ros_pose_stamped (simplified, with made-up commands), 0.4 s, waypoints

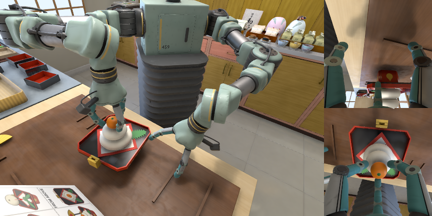R 449 -286 166, 0 0 -100, -89 -45 0, 51, tips 0 -33 147, 29 17 147, -29 16 147. L 510 -104 58, -20 -31 -93, 98 -7 -18, 142, tips 0 82 147, 71 -41 147, -71 -41 146. Base. Camera 825 -236 515, -75 20 -63, 22 97 5
right_pose: {position: {x: 0.4494, y: -0.2861, z: 0.1655}, orientation: {x: -0.852, y: 0.524, z: -0.001, w: 0.001}}
right_gripper: {position: 0.0508}
right_thumb: {thumb_x: 0.0000, thumb_y: -0.0334, thumb_z: 0.1466}
right_index: {index_x: 0.0286, index_y: 0.0168, index_z: 0.1467}
right_middle: {middle_x: -0.0293, middle_y: 0.0165, middle_z: 0.1467}
left_pose: {position: {x: 0.5100, y: -0.1042, z: 0.0582}, orientation: {x: 0.707, y: 0.681, z: -0.183, w: 0.046}}
left_gripper: {position: 0.1421}
left_thumb: {thumb_x: 0.0000, thumb_y: 0.0821, thumb_z: 0.1466}
left_index: {index_x: 0.0711, index_y: -0.0410, index_z: 0.1465}
left_middle: {middle_x: -0.0714, middle_y: -0.0411, middle_z: 0.1462}
base: {forward: 0.0000, left: 0.0000, turn_left: 0.000}

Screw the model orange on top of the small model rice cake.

right_pose: {position: {x: 0.4489, y: -0.2881, z: 0.1655}, orientation: {x: -0.854, y: 0.521, z: -0.002, w: 0.001}}
right_gripper: {position: 0.0408}
right_thumb: {thumb_x: 0.0000, thumb_y: -0.0284, thumb_z: 0.1466}
right_index: {index_x: 0.0246, index_y: 0.0138, index_z: 0.1467}
right_middle: {middle_x: -0.0243, middle_y: 0.0145, middle_z: 0.1467}
left_pose: {position: {x: 0.5092, y: -0.1038, z: 0.0582}, orientation: {x: 0.707, y: 0.681, z: -0.183, w: 0.046}}
left_thumb: {thumb_x: 0.0000, thumb_y: 0.0820, thumb_z: 0.1466}
left_middle: {middle_x: -0.0719, middle_y: -0.0410, middle_z: 0.1461}
base: {forward: -0.0001, left: -0.0001, turn_left: -0.001}
